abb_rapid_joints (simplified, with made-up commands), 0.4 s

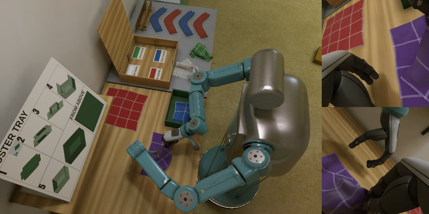R joints 76 -7 -87 97 22 -96 84, 444 145 105, 14 3 -99, 97 21 14, 0, tips 15 38 126, 21 50 126, 5 49 125. L joints 75 41 -65 80 79 -76 -25, 566 236 74, -14 24 -96, -50 82 28, 67, tips 15 -6 125, 21 -88 126, 4 -87 126. Torso joints 253. Base. Camera 358 618 1256, 13 -50 -85, -97 -25 0
T_ROB_R: MoveAbsJ [76.2,-7.4,-87.0,97.4,21.9,-96.3,83.8], v10, fine, tool0;
T_ROB_R: g_MoveTo 0.0;
T_ROB_R: Set_thumb [15.0,37.9,125.7];
T_ROB_R: Set_index [21.0,50.4,125.6];
T_ROB_R: Set_middle [4.7,48.9,124.5];
T_ROB_L: MoveAbsJ [75.2,40.8,-65.1,80.0,79.1,-75.6,-25.3], v10, fine, tool0;
T_ROB_L: g_MoveTo 66.8;
T_ROB_L: Set_thumb [15.2,-5.6,125.2];
T_ROB_L: Set_index [21.0,-87.8,126.2];
T_ROB_L: Set_middle [4.2,-87.0,125.7];
Set_torso [252.5];
Set_base [0.0,0.0,0.0];

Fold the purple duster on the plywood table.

T_ROB_R: MoveAbsJ [75.3,-7.5,-88.1,101.6,21.1,-97.9,84.1], v80, fine, tool0;
T_ROB_R: Set_thumb [19.2,72.0,109.8];
T_ROB_R: Set_index [18.8,29.2,115.9];
T_ROB_R: Set_middle [5.3,40.7,119.9];
T_ROB_L: MoveAbsJ [77.5,38.9,-66.6,82.3,78.6,-80.4,-25.1], v60, fine, tool0;
T_ROB_L: g_MoveTo 72.6;
T_ROB_L: Set_thumb [15.4,-2.8,124.8];
T_ROB_L: Set_index [20.6,-90.5,125.3];
T_ROB_L: Set_middle [4.2,-90.4,124.8];
Set_base [-0.1,0.0,0.0];
